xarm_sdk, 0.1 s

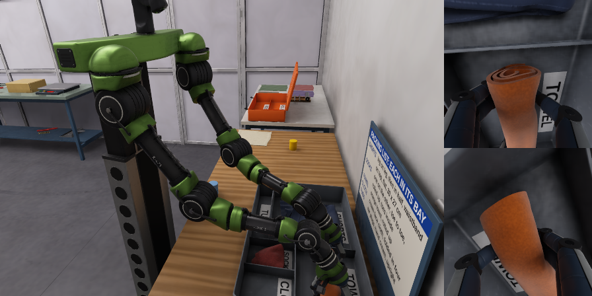R 727 -194 38, 9 1 -100, -97 23 -8, 29, tips 0 -22 145, 12 24 146, -12 23 146. L 700 -46 40, 8 -13 -99, 100 3 8, 32, tips 0 24 146, 12 -27 146, -12 -23 146. Base. Camera 692 -863 849, -38 82 -42, 92 40 -5
right.set_servo_cartesian([727.2, -194.5, 38.2, -175.3, 1.8, -102.9])
right.set_gripper_position(193)
right.move_thumb(0.0, -22.0, 144.9)
right.move_index(11.5, 24.3, 146.5)
right.move_middle(-11.5, 23.2, 146.4)
left.set_servo_cartesian([700.4, -45.8, 40.0, 175.4, 7.3, 91.0])
left.set_gripper_position(219)
left.move_thumb(0.0, 24.2, 145.7)
left.move_index(11.5, -27.3, 145.9)
left.move_middle(-11.5, -23.4, 146.3)
base.move(0.0, 0.0, 0.0)

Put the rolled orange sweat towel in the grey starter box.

right.set_servo_cartesian([718.1, -196.6, 26.2, -177.4, 0.8, -103.0])
right.set_gripper_position(190)
right.move_index(11.5, 24.0, 146.4)
right.move_middle(-11.5, 22.6, 146.3)
left.set_servo_cartesian([690.7, -47.8, 27.1, 177.6, 7.8, 91.3])
left.set_gripper_position(215)
left.move_thumb(0.0, 24.0, 145.7)
left.move_index(11.5, -27.4, 146.0)
left.move_middle(-11.5, -22.7, 146.1)
base.move(-0.1, 0.1, 0.0)
